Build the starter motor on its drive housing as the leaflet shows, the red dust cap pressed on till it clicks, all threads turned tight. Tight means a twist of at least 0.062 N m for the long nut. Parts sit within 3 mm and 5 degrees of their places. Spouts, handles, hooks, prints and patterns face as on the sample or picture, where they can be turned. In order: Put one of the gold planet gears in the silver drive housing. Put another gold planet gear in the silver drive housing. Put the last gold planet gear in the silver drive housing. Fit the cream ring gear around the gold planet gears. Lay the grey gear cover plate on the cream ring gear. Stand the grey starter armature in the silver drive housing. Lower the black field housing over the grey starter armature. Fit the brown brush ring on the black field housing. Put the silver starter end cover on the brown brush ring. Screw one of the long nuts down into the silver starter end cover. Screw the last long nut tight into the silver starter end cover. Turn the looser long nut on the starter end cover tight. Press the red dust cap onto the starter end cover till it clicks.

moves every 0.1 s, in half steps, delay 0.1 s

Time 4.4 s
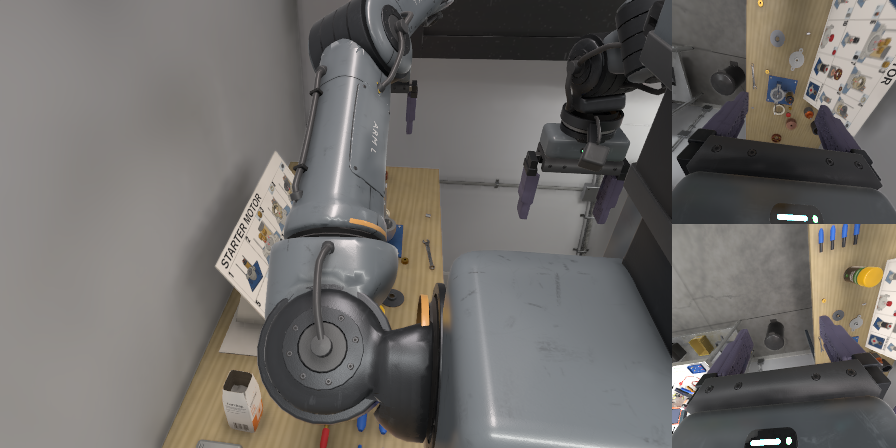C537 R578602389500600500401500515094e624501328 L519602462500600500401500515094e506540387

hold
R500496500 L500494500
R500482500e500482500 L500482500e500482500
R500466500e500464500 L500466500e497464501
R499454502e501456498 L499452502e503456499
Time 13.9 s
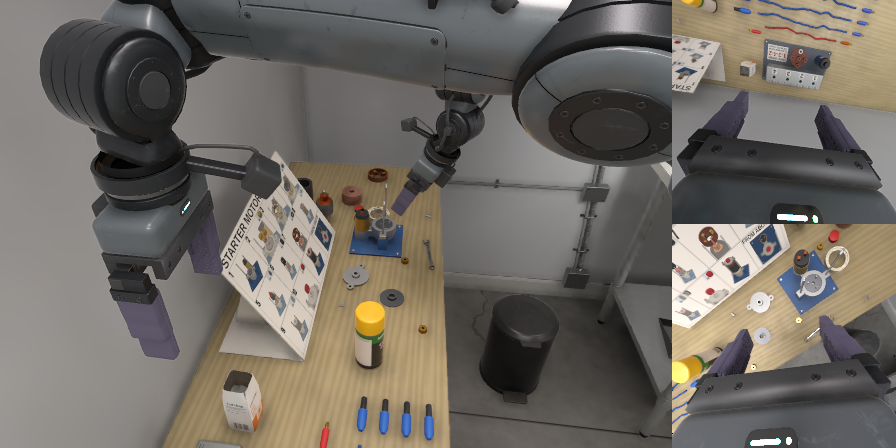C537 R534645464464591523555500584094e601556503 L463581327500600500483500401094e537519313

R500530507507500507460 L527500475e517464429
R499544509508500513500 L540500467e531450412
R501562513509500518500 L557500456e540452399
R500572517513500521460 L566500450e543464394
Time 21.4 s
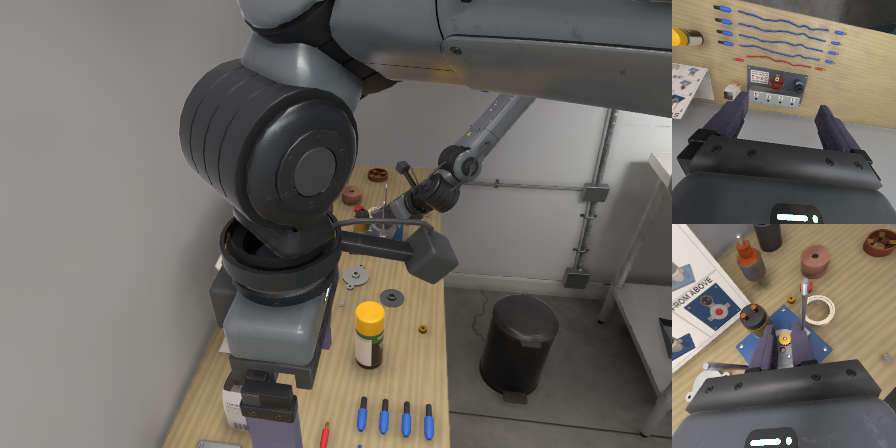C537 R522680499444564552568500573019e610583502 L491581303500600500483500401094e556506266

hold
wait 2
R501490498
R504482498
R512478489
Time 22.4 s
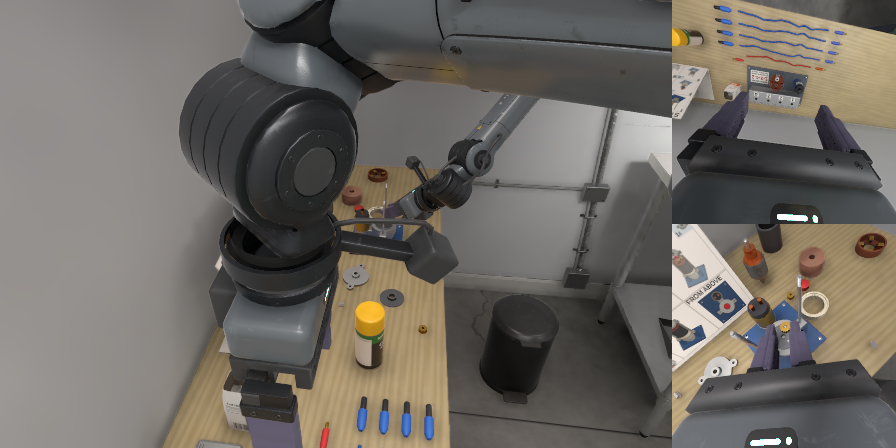C537 R528674493444564552568500573019e614580504 L491581303500600500483500401094e556506266

R541480458500500500512
R527488450500496500500
R515498440500490500500
R499508427500484500500
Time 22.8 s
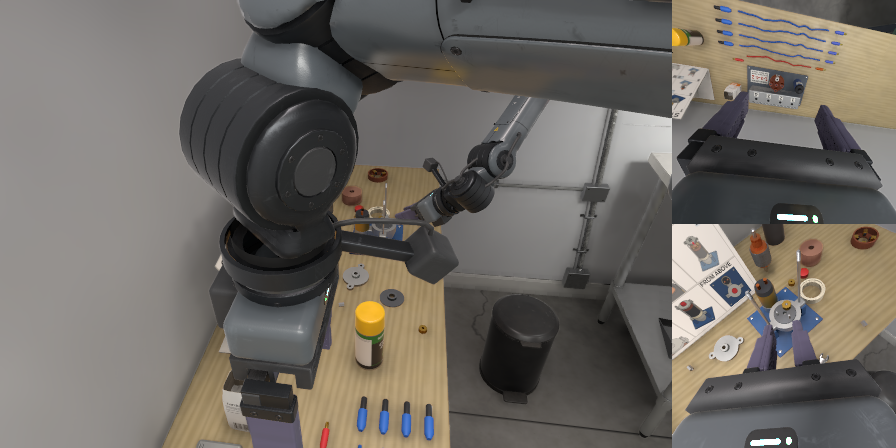C537 R536671481443565550566500575031e616579505 L491581303500600500483500401094e556506266

R490516418502482501500e439510480
R487516423501482503500e434510476
R489512439500486500500e449508479
R494510459500490500500e467506485
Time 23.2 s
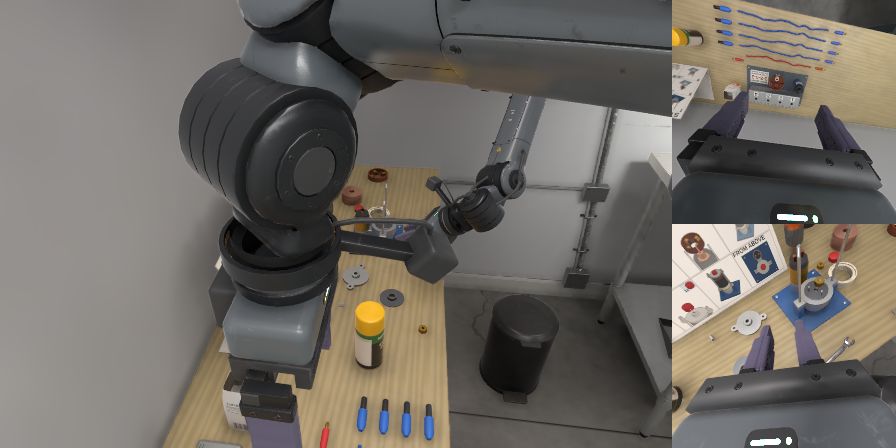C537 R534674465437564543556500583031e604581500 L491581303500600500483500401094e556506266

R495504475500494500500e480504491
R501502488
L500500500
R500500500
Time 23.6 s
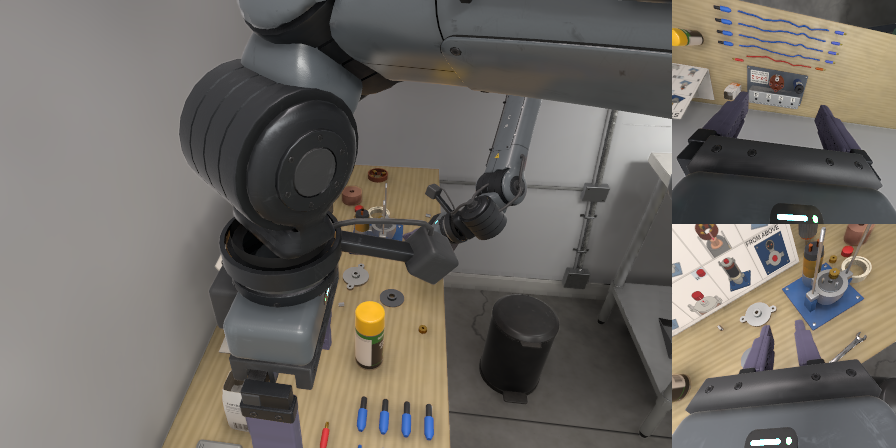C537 R533674462435564541554500584031e601582499 L491581303500600500483500401094e556506266

hold
B500499500
B500491500
B501477500
B501462500
B501451500
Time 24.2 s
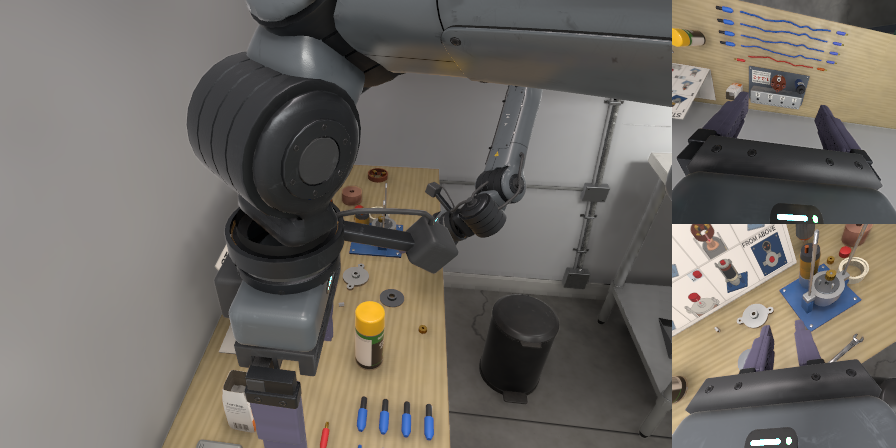C537 R534675468435564541554500584031e602582508 L492581310500600500483500401094e557506275

B501446500
B502446499
B502452499
B501462500
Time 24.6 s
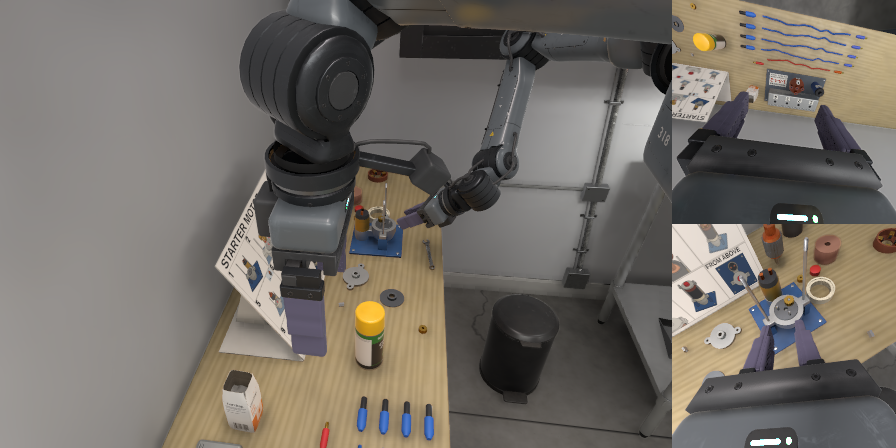C537 R537674489436564541554500584031e605582526 L495581330500600500483500401094e559506293

B500477500
hold
R499502494
hold
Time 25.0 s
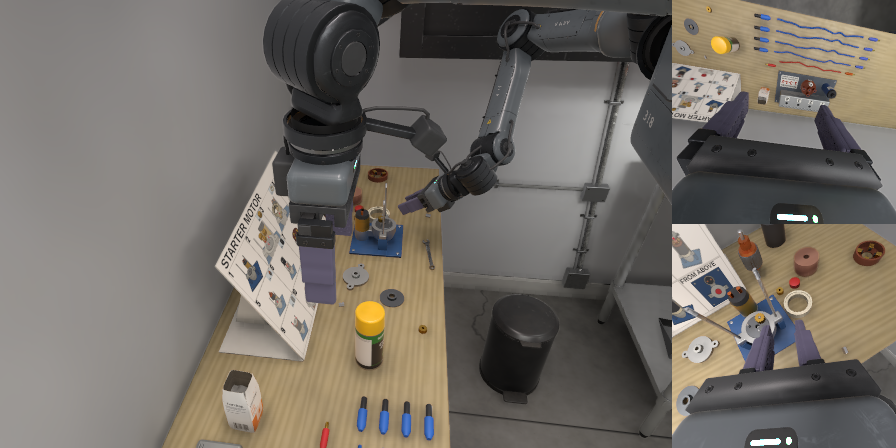C537 R539674500435564541554500584031e607582537 L497581342500600500483500401094e561506304

hold
hold
hold
R500500490500498500500
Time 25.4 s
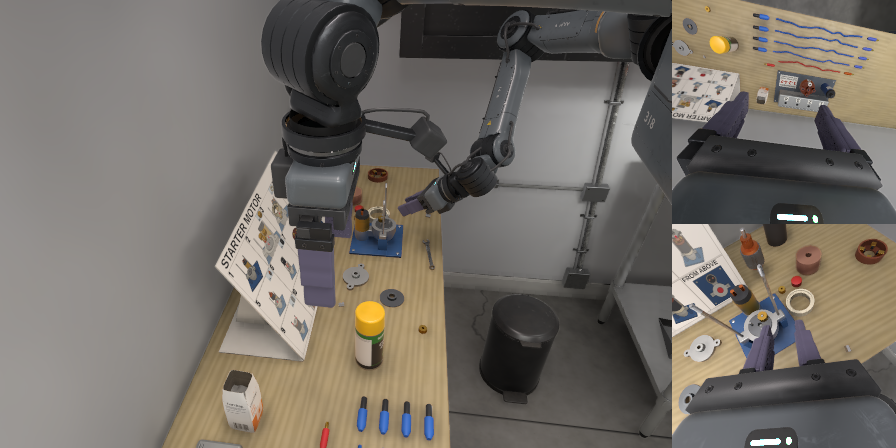C537 R538675499435564541554500584031e607582537 L496581341500600500483500401094e561506304

R500502478500496500500
R499504458500492500500
R500504440500488500500
R501506421500482500500
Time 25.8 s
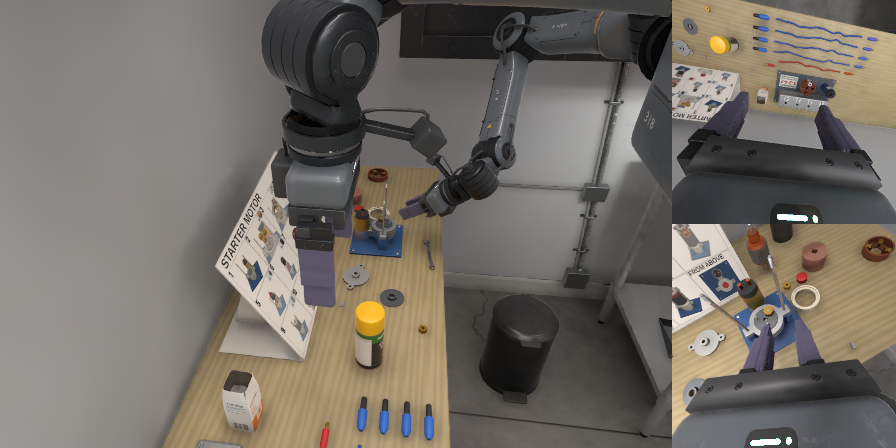C537 R538675494434564539551500586031e603582535 L496581341500600500483500401094e561506304

R501508406500480500500
R501508399500480500500
R501510396500478500500
R501510399500478500500
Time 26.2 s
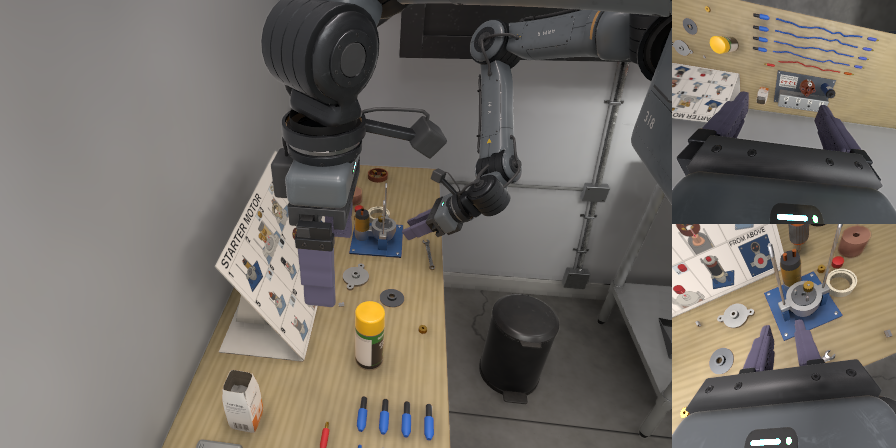C537 R538676475429564529538500592031e586583524 L496581341500600500483500401094e561506304

R501508399500480500500
R502508397500480500500
R502508397498478499500
R501508399498478499500
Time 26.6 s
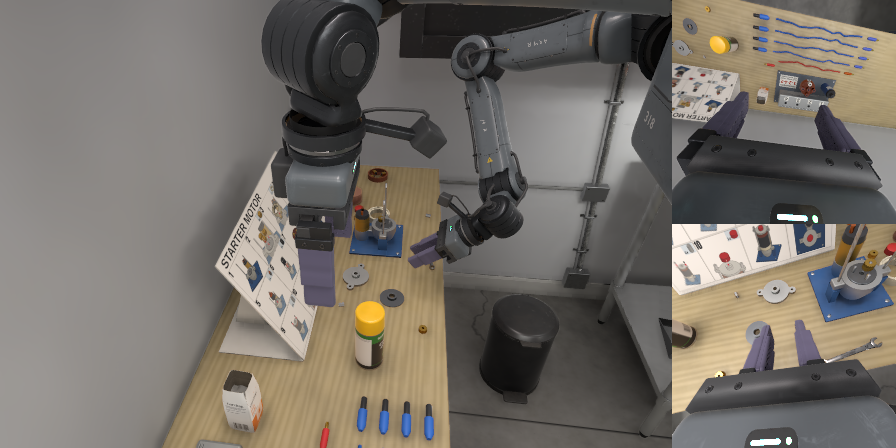C537 R538678452425564517522500597031e574587510 L496581341500600500483500401094e561506304

R503510400500478500500
R500508401500478500500
R501510406500480500500e496536456
R503518429500486500500
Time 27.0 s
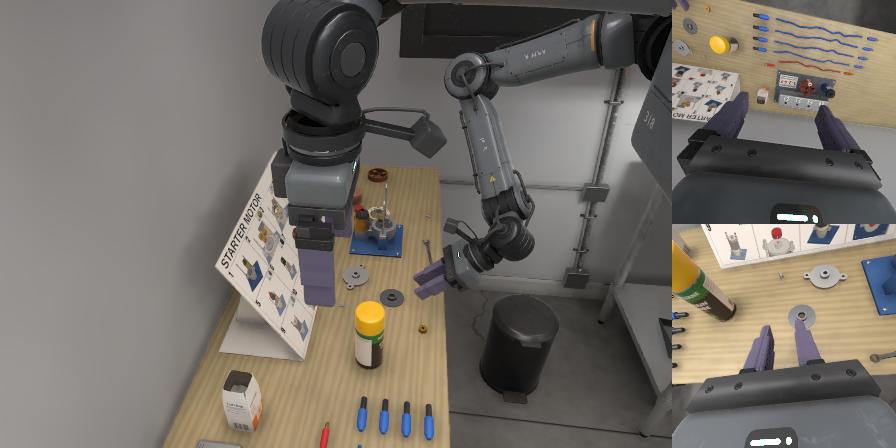C537 R538680430423564505506500600031e570593498 L496581341500600500483500401094e561506304

R503526449500490500500
R499526473500494500500
R500522490
R501512498
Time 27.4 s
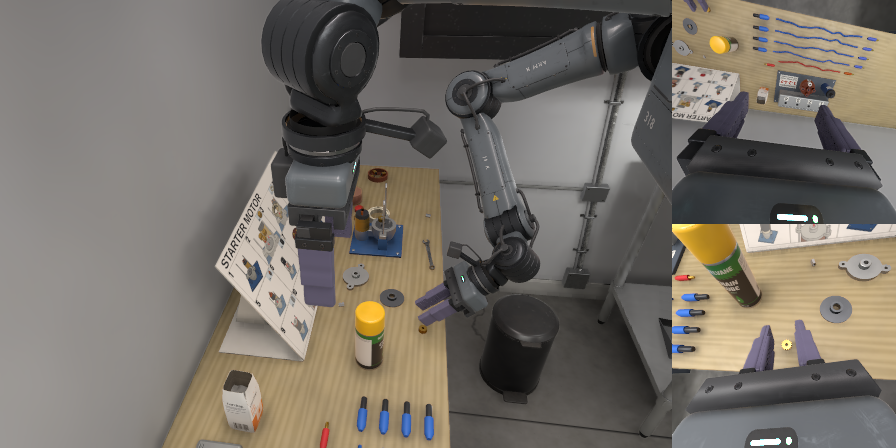C537 R538685418423564499498499600031e570600491 L496581341500600500483500401094e561506304

hold
hold
R499508502
R499516502498498499500
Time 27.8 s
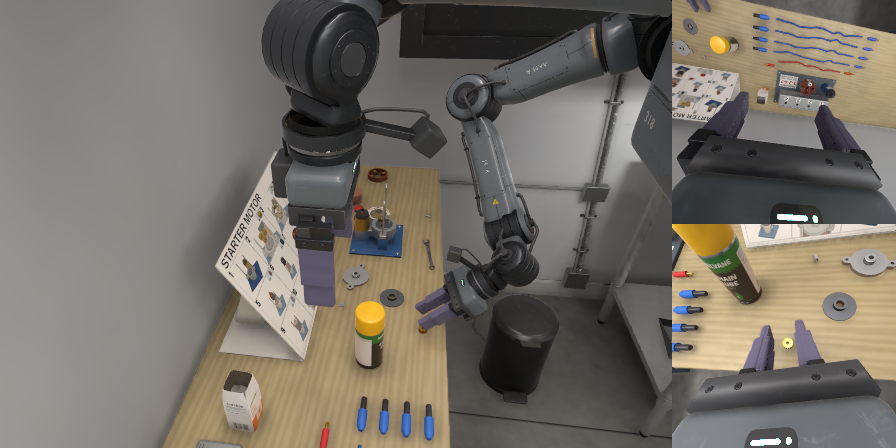C537 R538687417423564498498500600031e570601490 L496581341500600500483500401094e561506304

R500524500
R500530500
R501524498
R500514500
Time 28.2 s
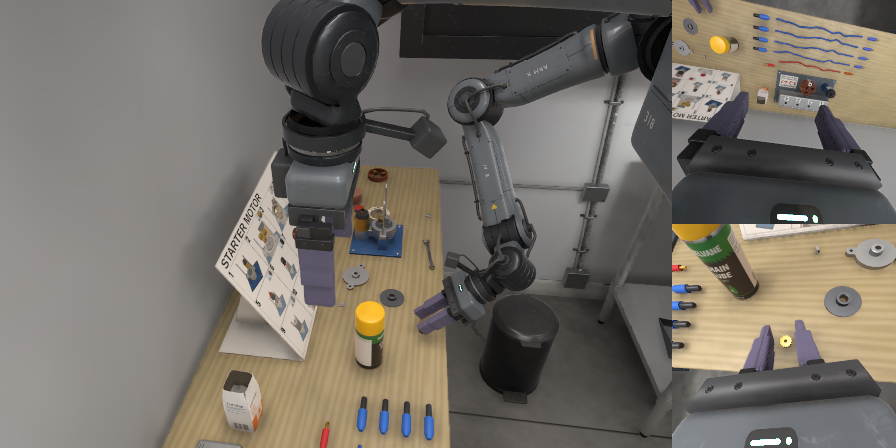C537 R538693418424565497497500600031e571603489 L496581341500600500483500401094e561506304

hold
hold
R500500500500500500469
hold
hold
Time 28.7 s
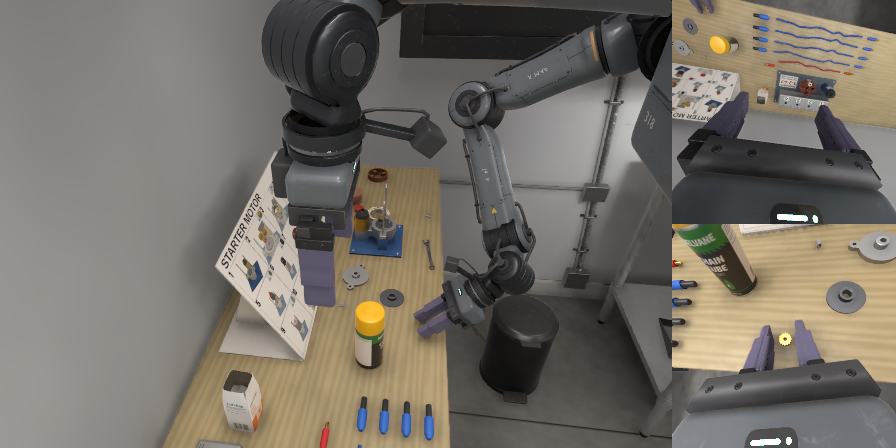C537 R538694418424565497497500600031e571604488 L496581341500600500483500401094e561506304

hold
hold
hold
hold
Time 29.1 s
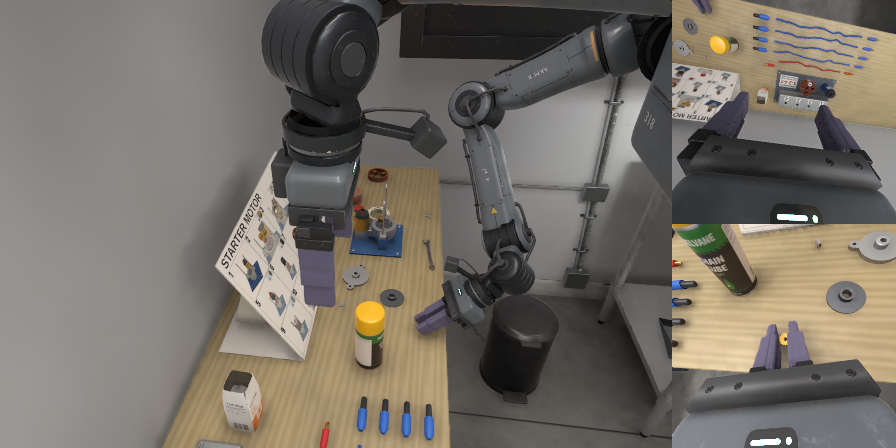C537 R538694418424565497497500600015e571604488 L496581341500600500483500401094e561506304

hold
R500488500
R501474503
R499460509
R498454521500498500500
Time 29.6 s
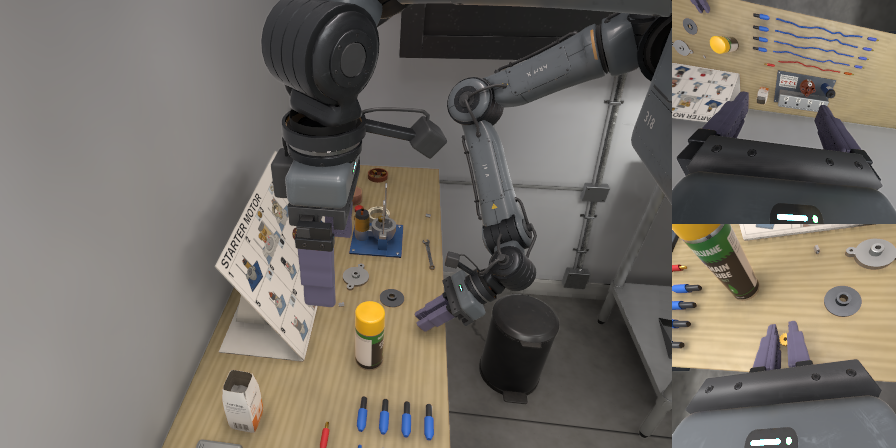C537 R538690418424565497497500600015e571602489 L496581341500600500483500401094e561506304

R499460548502492501500
R500472575502488501500e487432547
R499478594500486500500e516448576
R499480601500486500500e553470607
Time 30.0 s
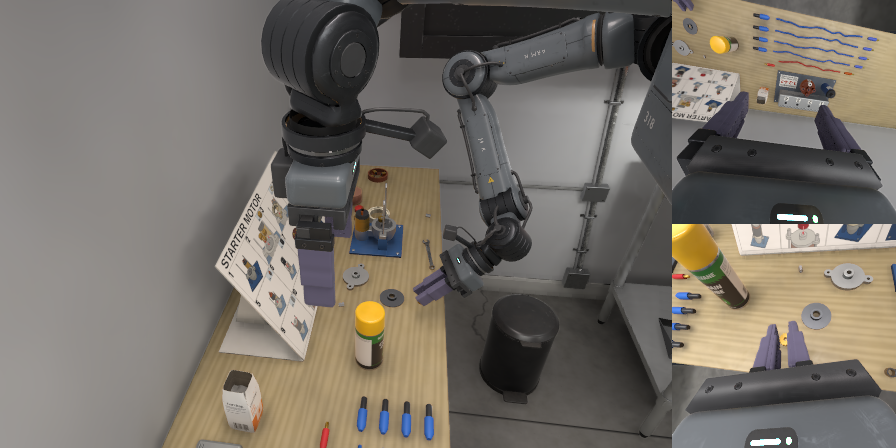C537 R538681433424565491489500599015e570588503 L496581341500600500483500401094e561506304

R500482607499484502500e573470616
R498480605499484502500e589462614
R498480603500484500500e606458611
R499480604500484500500e621462600
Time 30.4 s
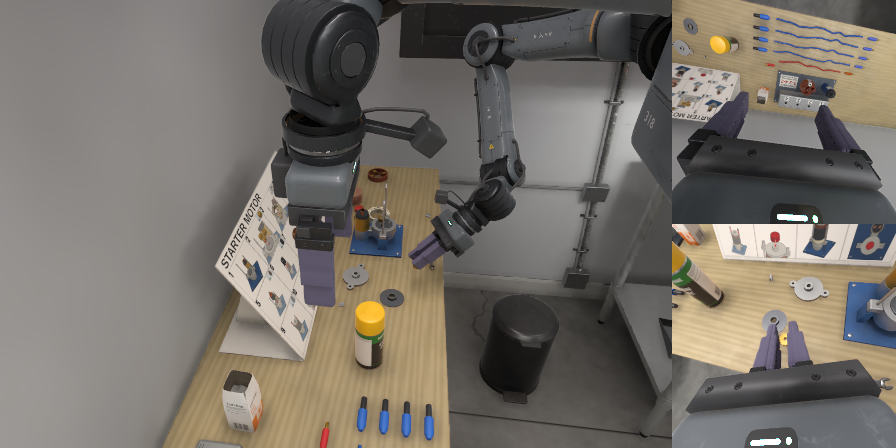C537 R538677453425564484479500598015e584583522 L496581341500600500483500401094e561506304

R499480604499484502500e628464585
R499480604500484500500e629468566
R498480605500484500500e623468550
R500480607498484499500e608472533
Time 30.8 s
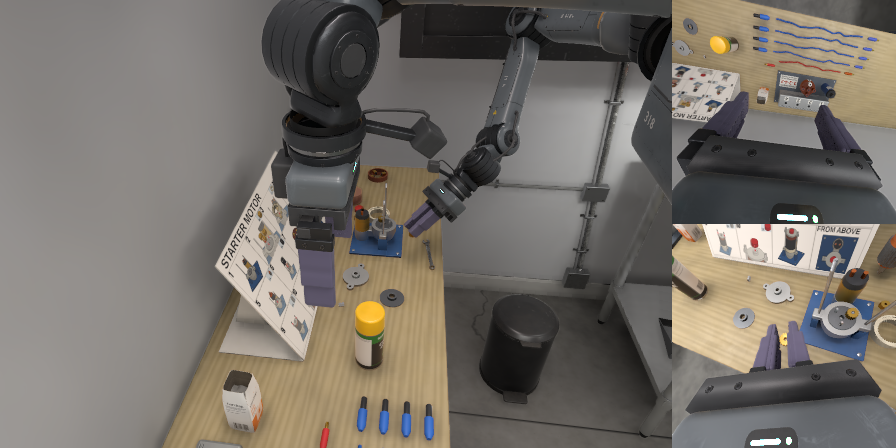C537 R538673476428564475467500594015e611575540 L496581341500600500483500401094e561506304

R501482595498484499500e586478520
R498486581500486500500e558484511
R487494554500492500500e527496504
R476500527500496500500e496500499
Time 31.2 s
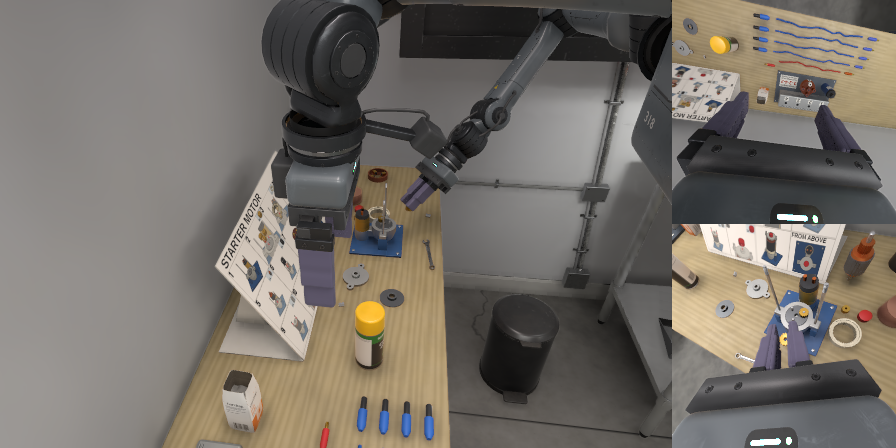C537 R538670497431564466456500590015e632570545 L496581341500600500483500401094e561506304

R466506501
R458510483
R456514475
R458514476
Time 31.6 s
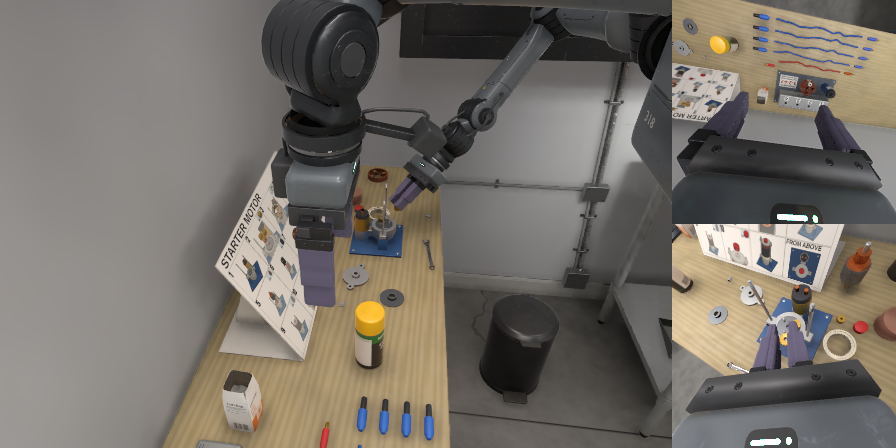C537 R529672495431564466456500590015e624572544 L496581341500600500483500401094e561506304

R458512476
R461514478
R473516486
R487516494
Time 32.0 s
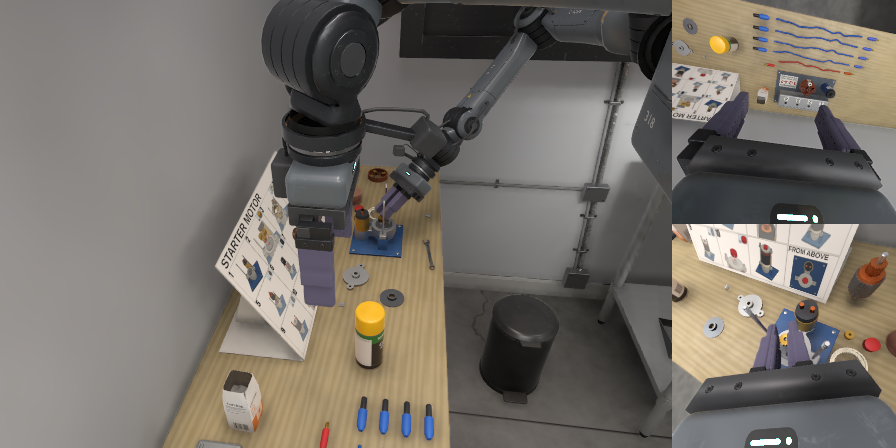C537 R522674491431564466455500590015e617575542 L496581341500600500483500401094e561506304

R497510498500498500500
hold
hold
R500502500
R500504500500502500500
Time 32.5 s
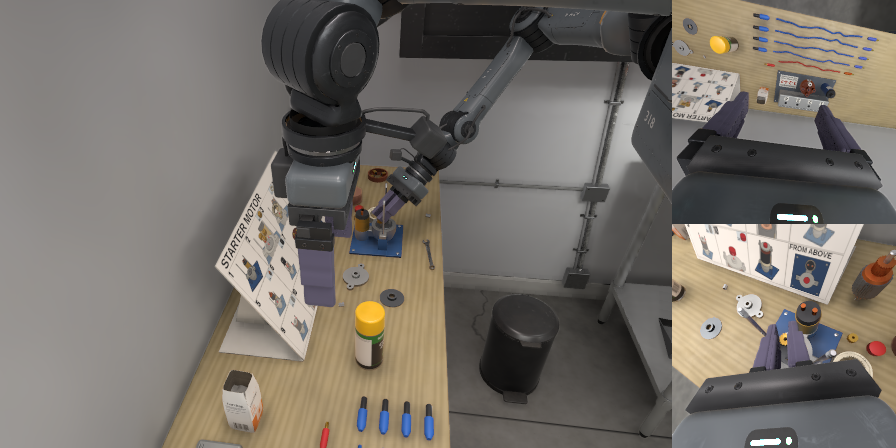C537 R521676491432564465455500589015e614577541 L496581341500600500483500401094e561506304

R502508501
R502510501
R500510500
R499512502
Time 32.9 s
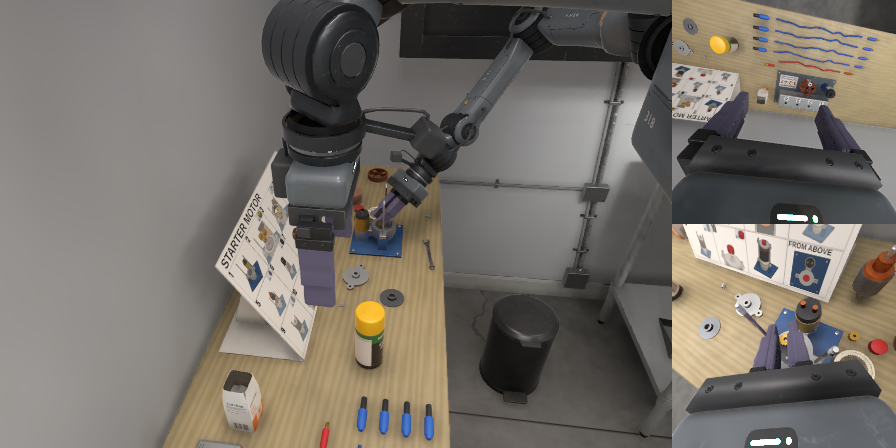C537 R521678491431564466455500590015e613578540 L496581341500600500483500401094e561506304

hold
hold
hold
R500500500502500501510
R500500500502500501504
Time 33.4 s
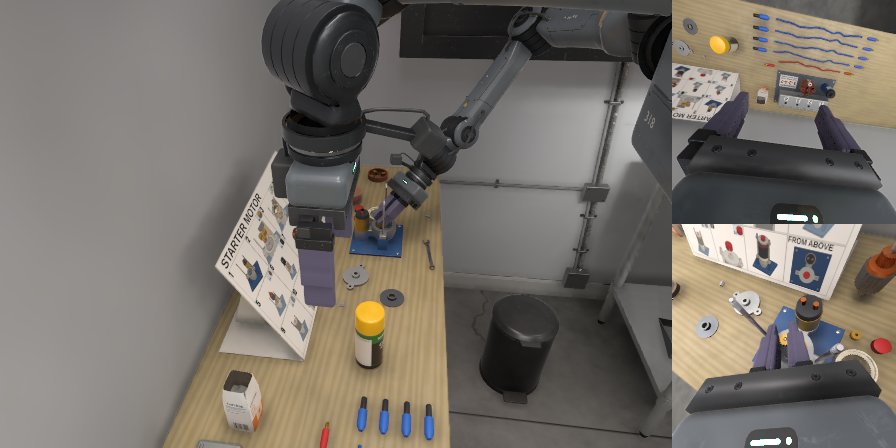C537 R521679491432564466455500589015e613579540 L496581341500600500483500401094e561506304

R499500502500500500500
hold
hold
hold
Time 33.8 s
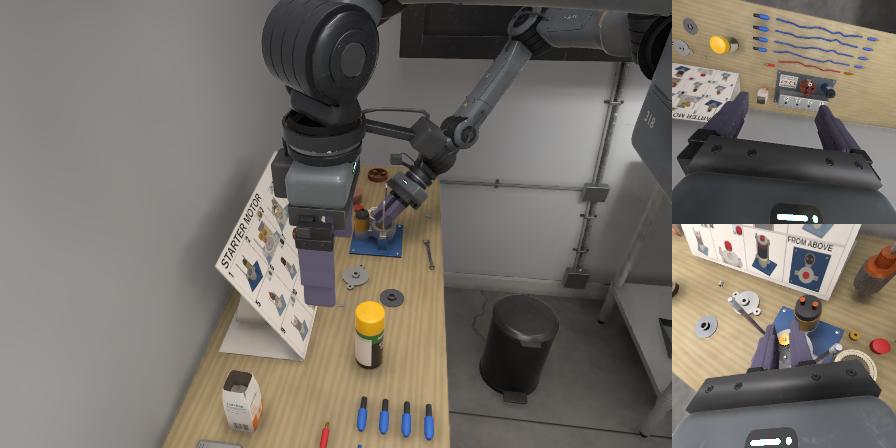C537 R521679491431564466455500589019e613579540 L496581341500600500483500401094e561506304

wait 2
R501490498
R504482501
R516478509
R530478516
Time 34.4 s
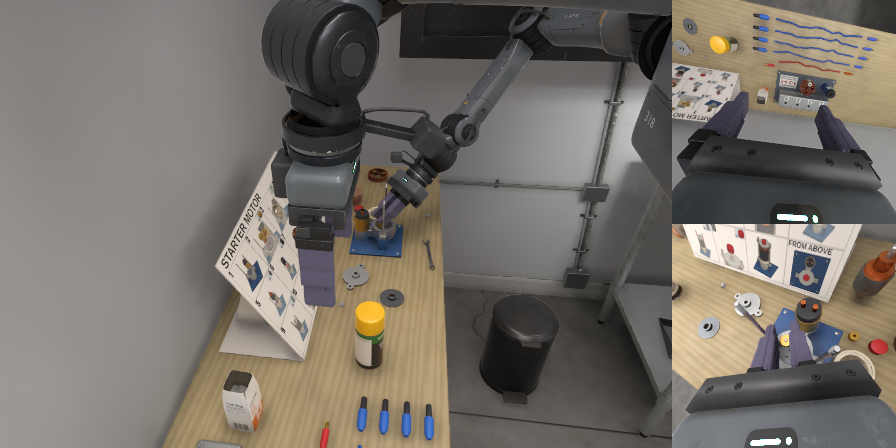C537 R522677491431564466455500589019e616577541 L496581341500600500483500401094e561506304

R544478525
R551476528
R554478527
R548480528500498500500
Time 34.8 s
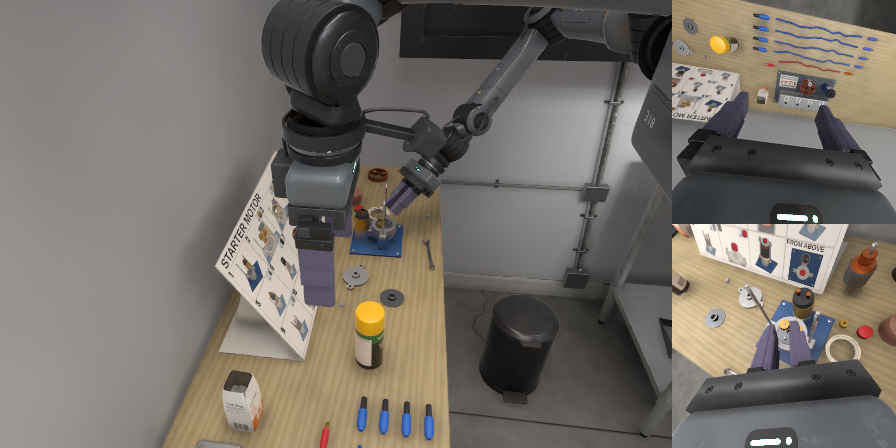C537 R530672495431564466456500590019e625573544 L496581341500600500483500401094e561506304

R530488530501494498500
R510500536502490497500
R485512543502484497500
R468520551502478494500
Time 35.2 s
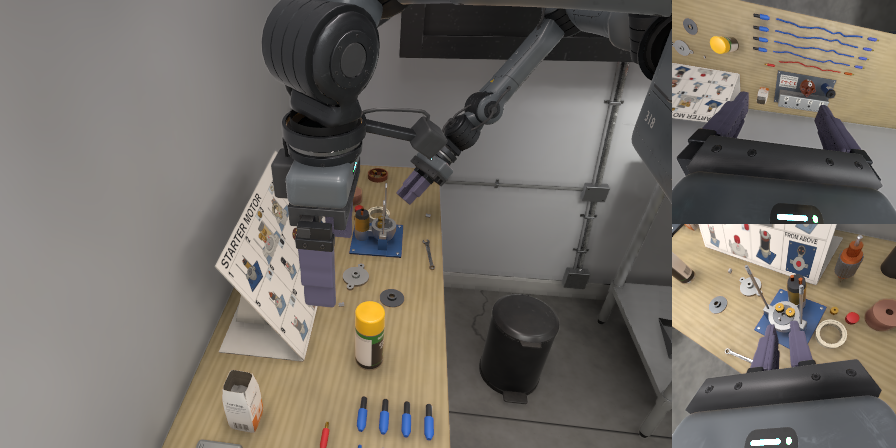C537 R537670503434566463450500587019e632569545 L496581341500600500483500401094e561506304

R452524549506472492500e436506490
R441528544508470491500e415510483
R430530535508468491500e398516472
R427530525507468493500e393522461
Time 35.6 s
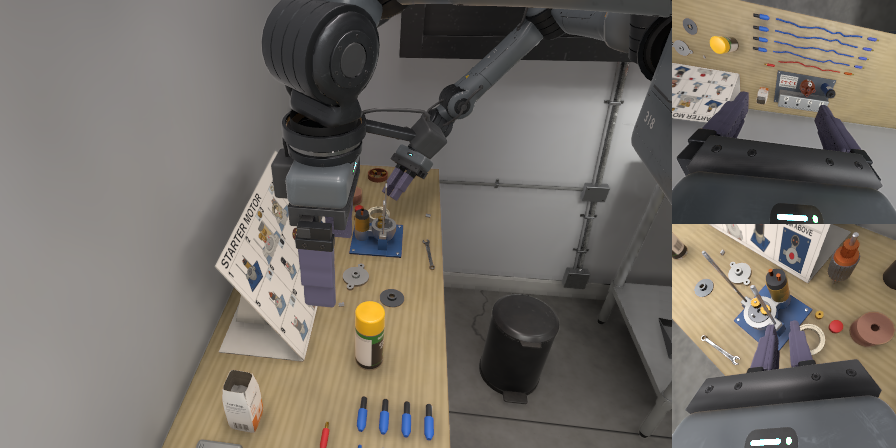C537 R528675513445570454435500576019e620571543 L496581341500600500483500401094e561506304

R426526512507472493500
R432526504507476493500
R445528499505482496500
R465534498504488498500
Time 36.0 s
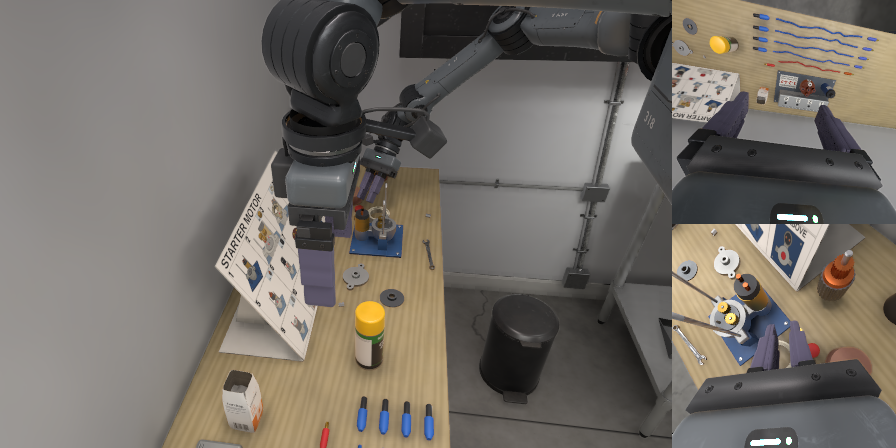C537 R512681516461575447420500560019e597577534 L496581341500600500483500401094e561506304

R483532500
R493524500503498499500
hold
R500504500
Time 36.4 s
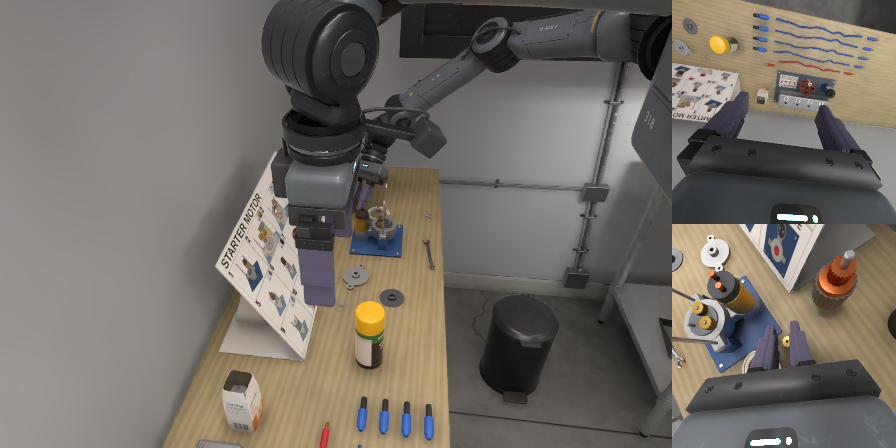C537 R507687516465576446416501555019e589583526 L496581341500600500483500401094e561506304

hold
hold
R500506500
R499516502
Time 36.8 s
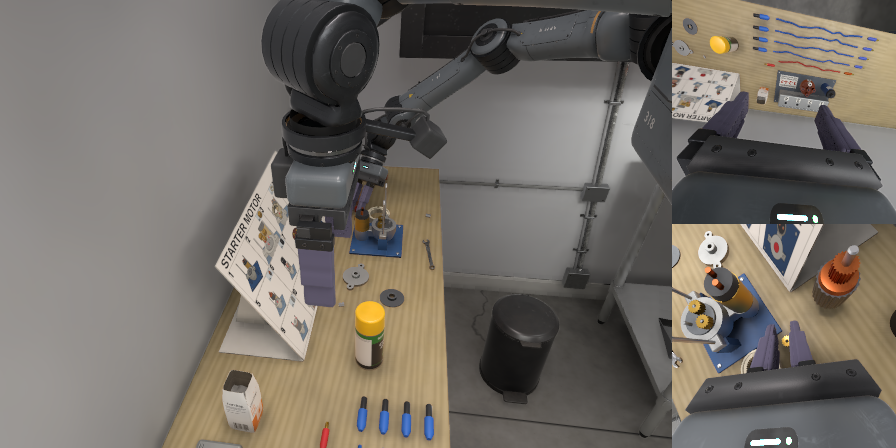C537 R507688516465577446416500555019e589584526 L496581341500600500483500401094e561506304

R500524500
R501528498
R502524501
R500514500
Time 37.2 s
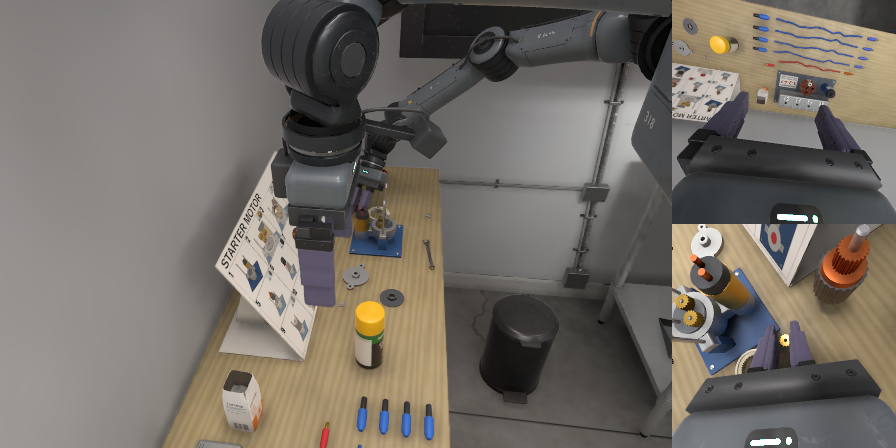C537 R507693516465577446416500555019e588588523 L496581341500600500483500401094e561506304

hold
hold
R500500500499500502481
hold
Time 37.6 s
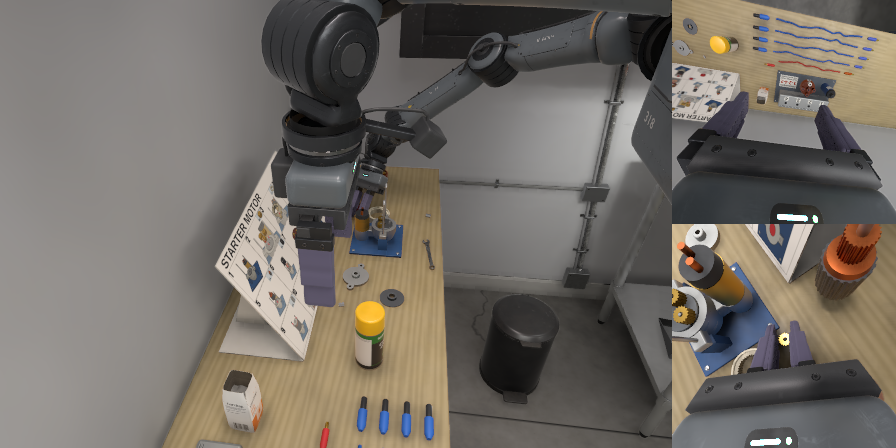C537 R507694516465577446416500555019e587590522 L496581341500600500483500401094e561506304

hold
hold
hold
hold
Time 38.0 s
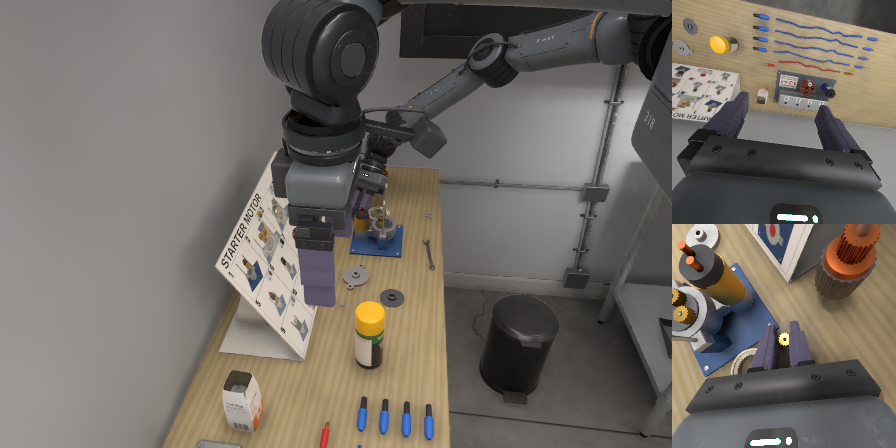C537 R507694516464576446416500555016e587590522 L496581341500600500483500401094e561506304

hold
hold
R500490500
R500478500500502500500
R502464504500508500500
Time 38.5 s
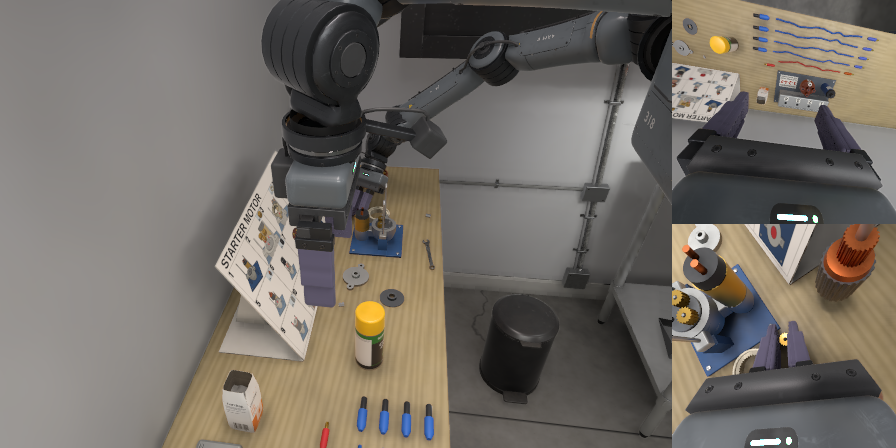C537 R507693516464576446417500555015e588589522 L496581341500600500483500401094e561506304

R509458504500516500500
R530462509500524500500
R555468511500530500500
R573474511498534499500
